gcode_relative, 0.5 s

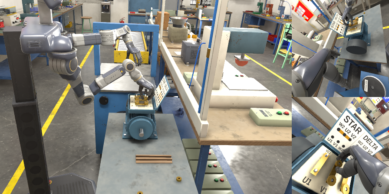R 549 -94 993, -2 1 -100, 97 -25 -2, 18, tips 14 30 124, 24 64 125, 6 63 124, -10 40 58, -21 40 52. L 593 299 1093, 0 0 -100, -34 94 0, 96, tips 15 12 123, 21 -106 124, 4 -106 125, -13 -107 122, -28 -104 102. Base. Camera 10 -1350 1631, 36 83 -42, 93 -37 5

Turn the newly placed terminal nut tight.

T1 G91 G1 X1.3 Y0.2 Z-0.8 A-0.2 B-0.3 C-64.2 S3.5
T1 M100 (thumb) -0.6 -4.1 1.7
T1 M100 (index) 0.4 1.5 0.3
T1 M100 (middle) -0.9 1.5 0.3
T1 M100 (ring) 0.3 1.3 -0.9
T1 M100 (little) -0.4 1.0 -0.9
T2 G91 G1 X0.2 Y0.3 Z-0.2
